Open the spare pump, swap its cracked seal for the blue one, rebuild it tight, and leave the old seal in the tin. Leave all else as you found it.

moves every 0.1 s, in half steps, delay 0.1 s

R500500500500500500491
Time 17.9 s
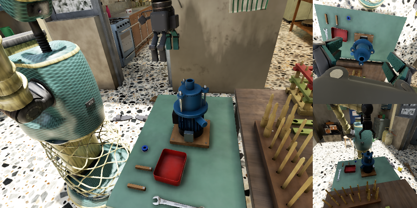C535 R506552406501600500544500590112e398476354

R504504495500510500500
R511510487501524502474
R518516479501544502500
R526522469500562500476e508492530
R531526465497572499500e511492535
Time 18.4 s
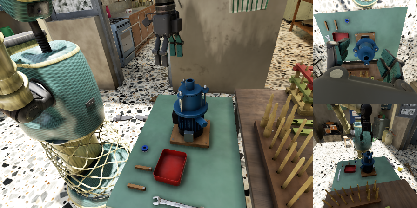C535 R510556401500600500570500572075e399474359

R531528462498574501473
R533528461500576500500
R532528459499576498476e517494543
R530526463497574499500e521498541
R528526464497572499487e522500540
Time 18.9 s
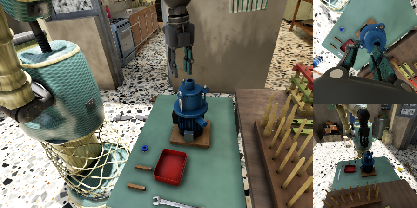C535 R518564390499600500600501508032e405473370

R526522469499560498500
R518516479500542500500
R509508488500526500500
hold
R500500500
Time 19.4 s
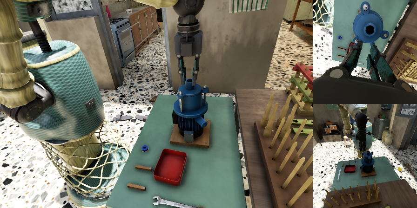C535 R523567385500600500596501473024e408474376

hold
R500500500
R491506505
R476516511
R468524513
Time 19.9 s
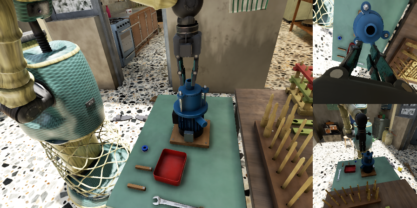C535 R520569386500600500596500473024e407473376

R467530514
R475536509
R489542504e504504495
R497540502e512508493
R498534501e511506496
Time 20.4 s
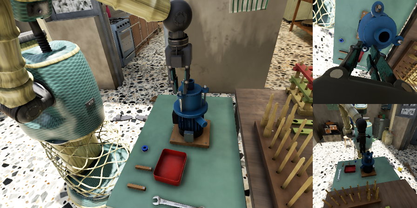C535 R515579388500600500596500473024e406472376

R499520503e509504500
R501510502e504502500
R500506500e502502499
hold
hold
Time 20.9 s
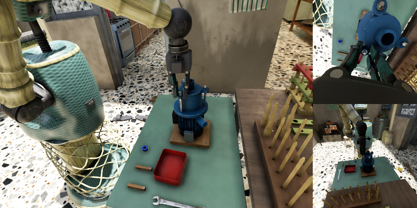C535 R515582388500600500596500473023e407473376

R500504500498500501476
R500502500
R500498500
hold
hold
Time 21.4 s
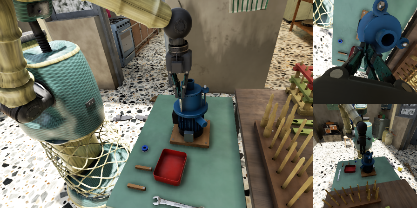C535 R515582388500600500596500473008e407473377

R500496500500476500500
R500496500500448500500
R498496501502422499500e500520427
R498496501502402499500
R498496501503394501500e506536408
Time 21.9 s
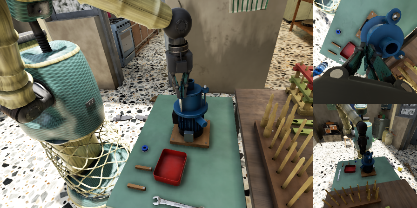C535 R515582388500600499596500528008e407476364

R498496501503394501500
R498496501503394501500e508544415
R498496501503394501500
R498496501503392501500e513550424
R498496501503392501500
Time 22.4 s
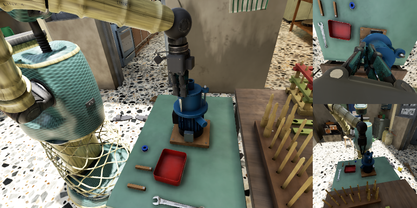C535 R515582388500600499528501596008e410488342

R498496501503394501500e513550438
R498498501500394500500
R499498503500392500500e515552448
R499498503501392502500
R498498501503394501500e516550454
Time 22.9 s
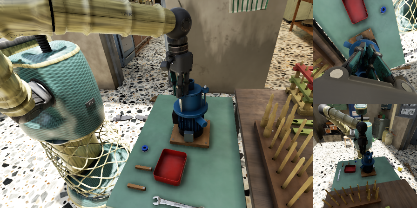C535 R515582388500600499434501575008e413501328

R498498501503392501500
R498498501503394501500e516550463
R499498503501394502500
R499498503502392499500e516548471
R499498503502394499500
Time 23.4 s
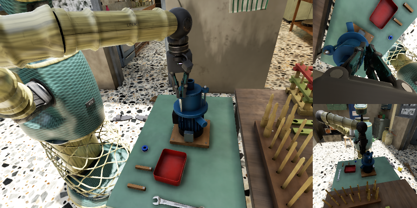C535 R515582388500600499401500484008e417514319

R499498503503392501500e514544476
R499498503501392502500e514546476
R499498503501394502500
R499498503503392501500e514542481
R499498503503394501500
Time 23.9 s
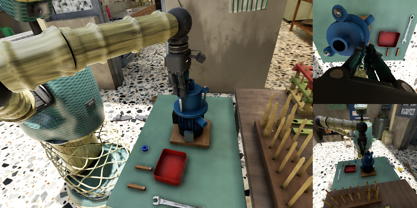C535 R515582388500600499461499408008e421525313

R499498503503400501500e513538486
R499498503500436500500
hold
hold
R499498503500500500500
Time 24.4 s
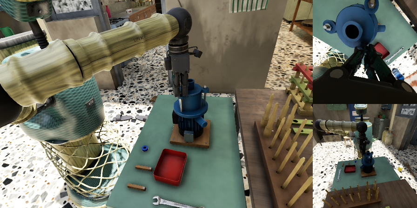C535 R515582388500600499508499400008e423530311

R499498503500500500510
R499498503500506500500
R500498500500516500500
R500500500500534500500
R500500500500554500500e496488505
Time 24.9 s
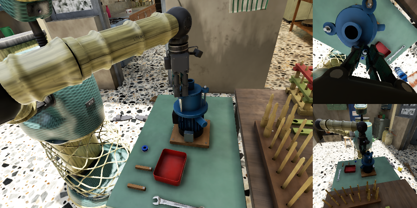C535 R515581388500600500494500400018e422528312

R501500502500578500500
R500500500500596500500e489468513
R498498501500606500500
R498500501500608500500e486460517
R500498500500610500500
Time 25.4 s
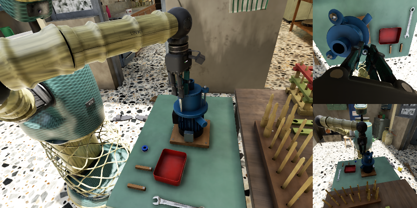C535 R515581388500600500420500440018e419519316

R500498500500610500500e486458524
R500498500497608499500
R500500500497608499500e488458527
R501498502500608500500
R500500500500608500500e486456533
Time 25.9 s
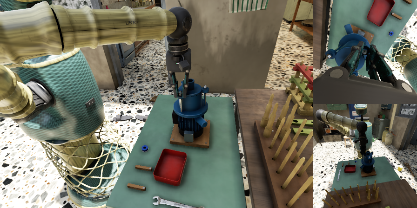C535 R515581388500600500408500538018e415507323

R500500500500608500500
R498500501500608500500e486452540
R500498500498608501500e488452544
R500498500498608501500
R501498502499608498500e485452554
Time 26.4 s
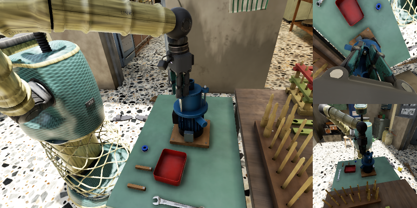C535 R515582388499600500484500599018e412494335

R498498501499608498500
R499500498500608500500e489454561
R500498500498608501500e490456565
R501498502498608501500
R500500500500608500500
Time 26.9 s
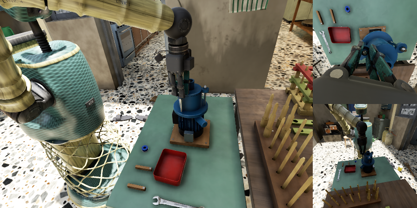C535 R515582388500600500576500565018e408482352

R500498500500608500500e492462580
R500500500498608501500
R500500500498608501500e496470587
R499498503499602498482
R500498500499568498500
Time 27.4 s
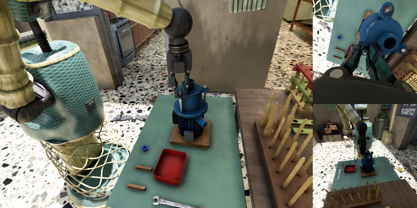C535 R515582388500600500596500471015e407473375

R500500500500528500500
R500500500500486500500e499504482
R500500500500452500500
R500500500500422500500
R500500500500400500500e503528411
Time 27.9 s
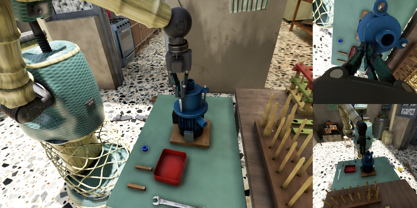C535 R515581388500600500600500491008e407474371

R500500500500390500500
R500500500503388501500e507540407
R500500500503390501500
R500500500503390501500e511548414
R500500500503390501500
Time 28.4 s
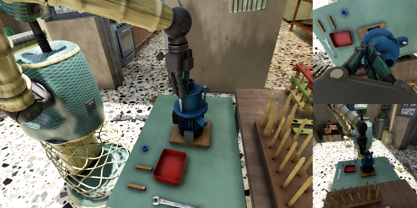C535 R515581388500600499558501581008e409484348

R500500500503388501500e513554424
R500500500503390501500
R500500500501388502500e516554438
R500500500500388500500
R500500500503390501500e515552448
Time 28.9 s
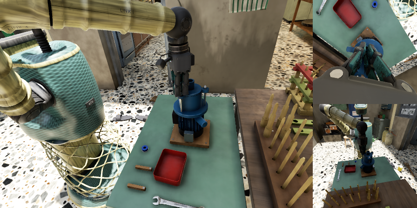C535 R515581388500600499458501591008e413498331

R500500500503392501500
R500500500503388501500e515554457
R498500501500390500500
R500500500500390500500e514550464
R500500500502390499500
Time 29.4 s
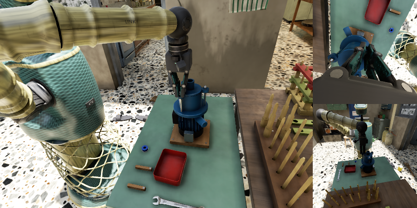C535 R515581388500600499401500510008e417511320

R500500500503390501500e516548471
R500500500501392502500
R500500500500392500500e515544478
R500500500502394499500
R500500500503394501500e513542482
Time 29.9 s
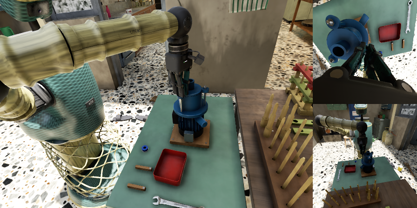C535 R515581388500600500439500421008e420523314

R500500500500394500500
R500500500500396500500e513538486
R500500500500426500500
R500500500500468500500
hold
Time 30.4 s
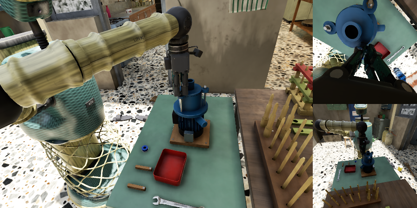C535 R515581388500600500508500400008e423530311

hold
R500500500500508500510
R500500500500516500500
R498500501500534500500e497490504
R499500503500554500500
